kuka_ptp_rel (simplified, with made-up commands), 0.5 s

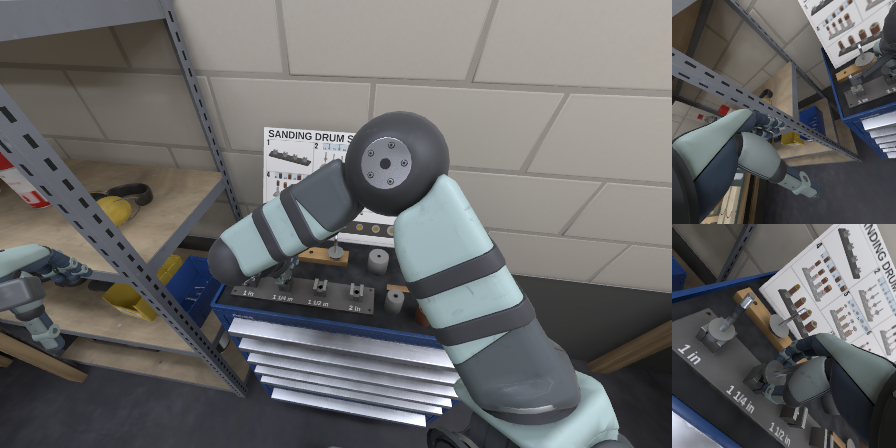R joints 134 -5 49 104 65 -7 41, 500 -62 65, -1 -1 -100, 85 -53 0, 30, tips 13 16 104, 20 59 105, 5 58 105, -8 36 47. L joints 169 45 60 126 73 -23 -12, 399 199 272, 1 -1 -100, -100 0 -1, 81, tips 13 10 103, 18 -89 104, 3 -89 105, -11 -90 102. Torso joints 770. Base. Camera 131 -31 548, 67 -29 -68, -39 -92 0

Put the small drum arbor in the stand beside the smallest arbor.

R: PTP_REL {A1 -1.96, A2 -0.65, A3 -1.01, A4 0.03, A5 -0.67, A6 1.84, A7 1.14}
R: GRIP(15.7)
R: SET_thumb({thumb_x -1.6, thumb_y 1.1, thumb_z -0.4})
R: SET_middle({middle_x 0.1, middle_y -1.0, middle_z 0.2})
R: SET_ring({ring_x 0.0, ring_y 1.0, ring_z 0.1})
L: PTP_REL {A1 -0.05, A2 -0.09, A3 0.01, A4 -0.04, A5 -0.03, A6 0.01, A7 0.04}
